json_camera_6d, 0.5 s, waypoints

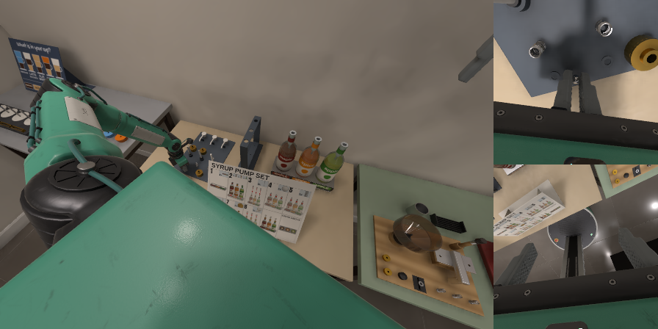R 352 -99 218, 0 58 81, 82 47 -33, 110. L -341 21 966, 1 58 81, 65 62 -45, 10. Base. Head 35 54. Camera 831, 0 -58 -82
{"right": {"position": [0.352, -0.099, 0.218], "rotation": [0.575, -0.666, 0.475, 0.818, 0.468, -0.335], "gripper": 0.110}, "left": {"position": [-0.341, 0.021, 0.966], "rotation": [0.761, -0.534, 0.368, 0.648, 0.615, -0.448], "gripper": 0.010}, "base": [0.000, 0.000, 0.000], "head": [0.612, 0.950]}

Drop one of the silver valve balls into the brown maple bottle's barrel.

{"right": {"position": [0.351, -0.098, 0.218], "rotation": [0.575, -0.665, 0.476, 0.818, 0.469, -0.334], "gripper": 0.110}, "left": {"position": [-0.310, -0.039, 0.884], "rotation": [0.761, -0.534, 0.369, 0.649, 0.615, -0.448], "gripper": 0.000}, "base": [0.000, 0.000, 0.000], "head": [0.612, 0.949]}
